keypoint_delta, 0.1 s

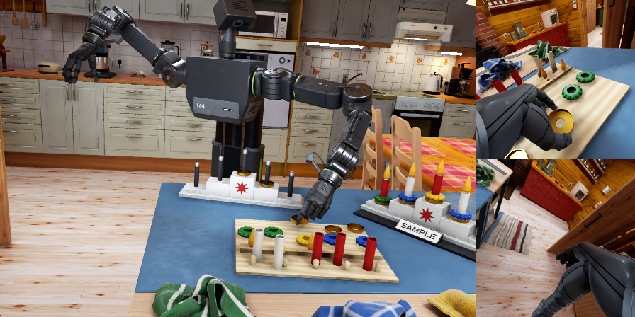R -481 144 1353, 0 100 0, -42 0 -91, 81, tips 13 -10 103, 18 89 104, 3 90 105, -11 90 102, -24 88 86. L 198 439 1041, -39 91 13, 31 0 95, 27, tips 13 -11 104, 13 -66 105, 5 -37 58, -8 -34 53, -17 -33 47. Base. Camera 480, 2 26 96, 100 -7 0

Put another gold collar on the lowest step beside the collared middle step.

R500500501500500500500499500 L498452536499500491505500519t500491499i501510499m500500498r500500498l500500498 B500500500
